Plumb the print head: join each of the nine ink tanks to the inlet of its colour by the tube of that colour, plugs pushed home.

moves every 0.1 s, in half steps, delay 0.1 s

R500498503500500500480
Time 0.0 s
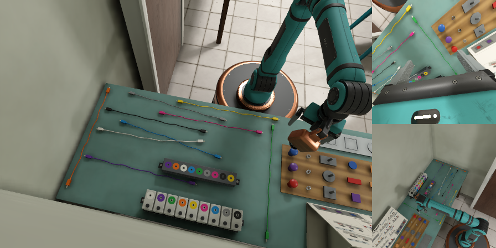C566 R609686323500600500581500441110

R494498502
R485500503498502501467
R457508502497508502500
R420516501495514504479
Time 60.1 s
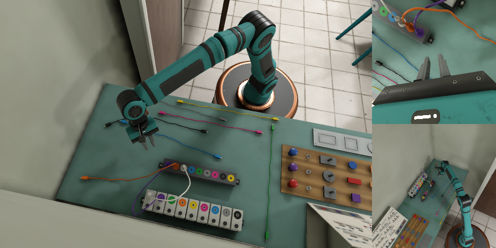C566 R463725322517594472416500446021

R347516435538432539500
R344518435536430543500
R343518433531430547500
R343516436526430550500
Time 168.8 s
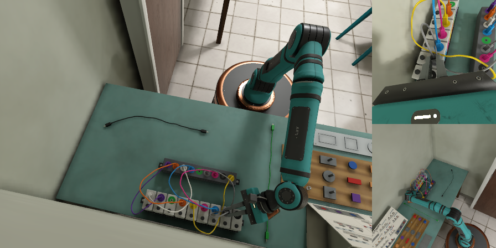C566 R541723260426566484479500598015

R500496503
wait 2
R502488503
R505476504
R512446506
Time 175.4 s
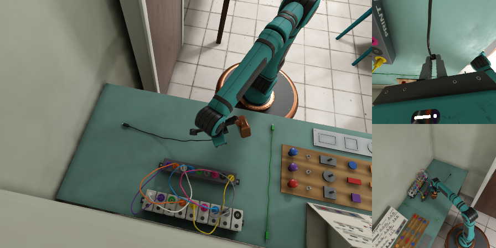C566 R542731333525597508470500595011

R536492393446448593500
R518502381440452588500
R488520371441460575500
R468530370447468560500
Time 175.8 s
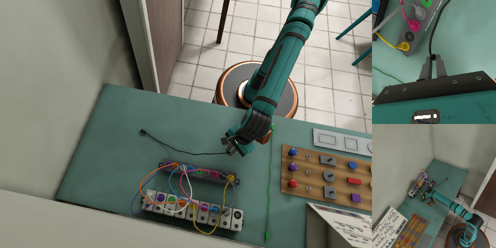C566 R549729316474595483443499582011

R466530399464478538500
R474524437478486521500
R487512475
R491510494
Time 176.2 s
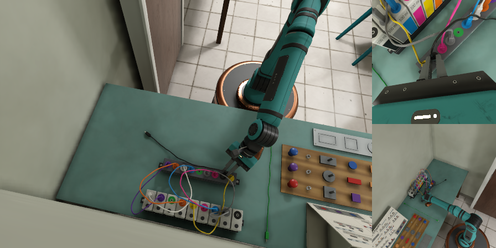C566 R544733298454578457431499572011

R496506501
hold
hold
hold
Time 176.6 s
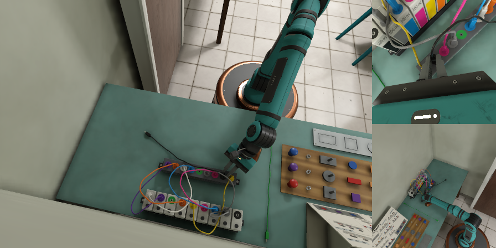C566 R543735297454576455430500572011

hold
hold
R498498504
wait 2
R500496503
hold
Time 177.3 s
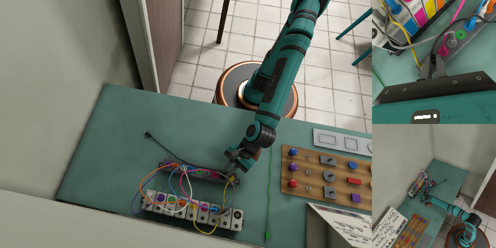C566 R543735297454576455430500572011

hold
R500502500
R502506499
R502512499
R501514502
R501518502
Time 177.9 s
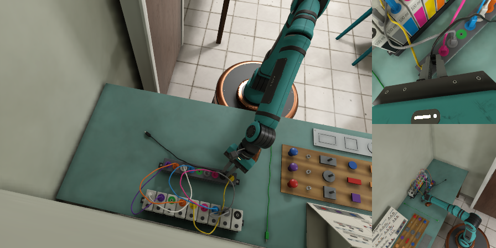C566 R543736297453576455430500572011

R501524502
R500530500
R500532500
R500534500
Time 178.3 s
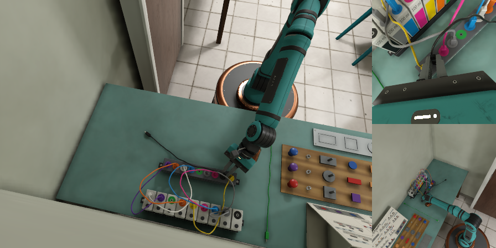C566 R543736297452574453430500572011

hold
hold
R500532500
R500528500
R498520501
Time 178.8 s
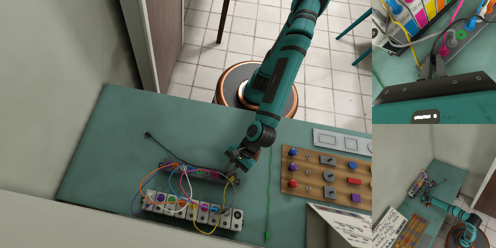C566 R543736297452574453430500572011

R498512501
R498500501
R500492503
R500486503
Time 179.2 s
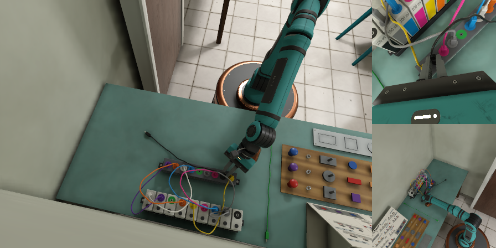C566 R543736297453576454430500572011

R500482503
hold
hold
R500500503
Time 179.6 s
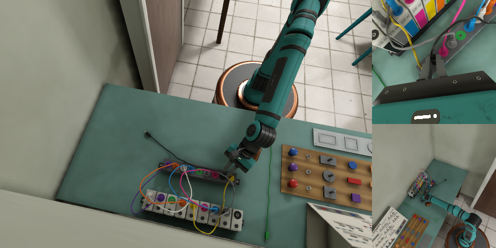C566 R543734297454577455430500572011

R500502503
hold
R501500502
hold
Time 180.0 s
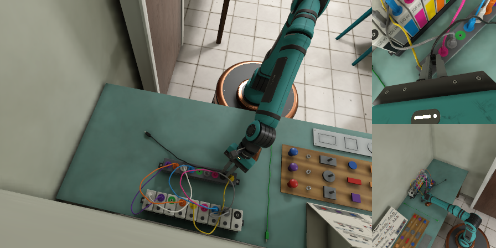C566 R542734297454576455430500572011

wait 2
R501502502505500496500
R501506502507500493500
R501512502507500493500
R501514502
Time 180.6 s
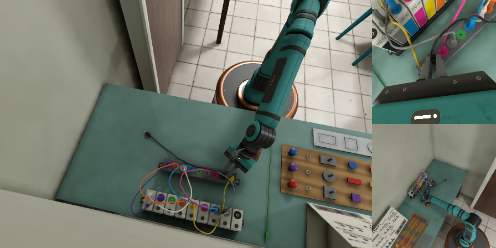C566 R543735297455578457430500572011

R501518502
R501522502
R501522502
R501522502
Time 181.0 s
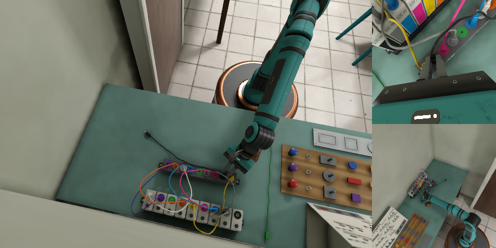C566 R543737297456579457430500572011

R500518503
hold
hold
R500504503
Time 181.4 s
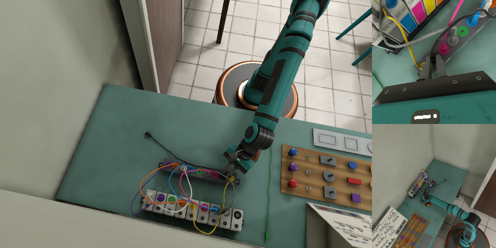C566 R543738297456579457430500572011

R501496502
R501494502
hold
hold
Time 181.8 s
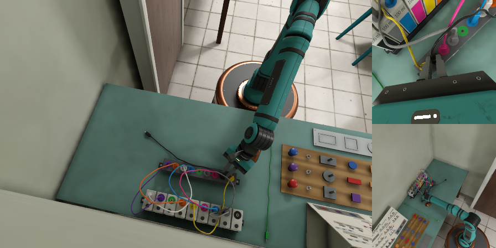C566 R543738297457580458430500572011

R501494502500500500510
R501494502500500500509
hold
hold
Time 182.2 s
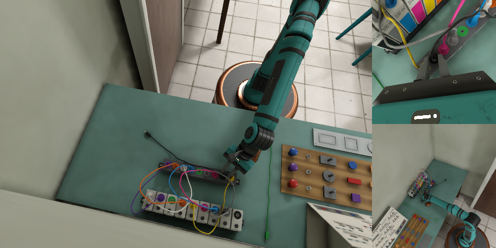C566 R543738297457580458430500572020

R502494503
R509486513
R520474528500502497500
R537450565506512491500
R543432604516528481500
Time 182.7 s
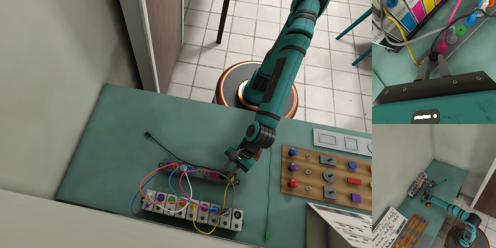C566 R545735299457580459431500572020

R521430645528558460500
R492440666536584440500
R457460656531606426500
R437476632522618428505
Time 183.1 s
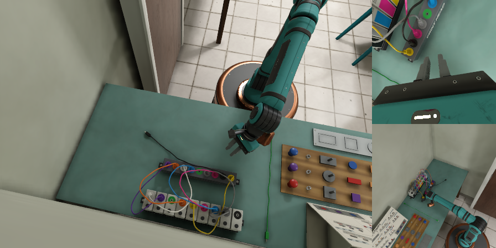C566 R548725322468593483459502591020

R421490592510624441500
R410502557502628459510
R405508532496628474500
R402512521494628482500
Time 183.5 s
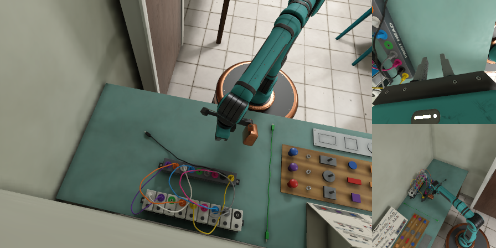C566 R535724337496600500529501596030

R401512517491626487500
R401514517489626488500
R401514517484626492500
R401512517484626494500
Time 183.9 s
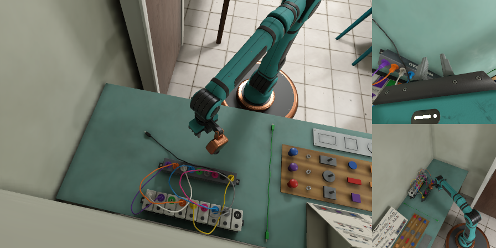C566 R518726339504600495586500552030

R403512516482624498500
R402512514481624501500
R402512514482624506500
R403512516483626507500
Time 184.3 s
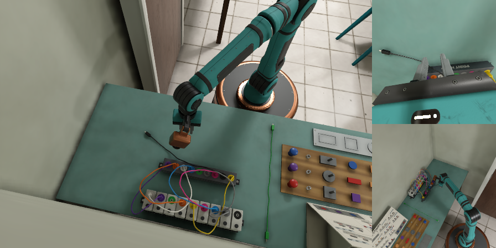C566 R504728342499599485600499491030

R403514516485626511500
R403514516486626515500
R403512513490624517500
R406510513491620519500
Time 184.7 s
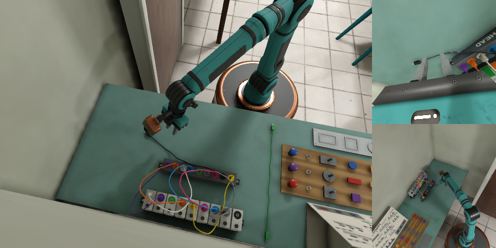C566 R485731345481597484561499421030

R408510512497618520500
R411512513500616520500
R414518510501612519500
R417526511504608519500
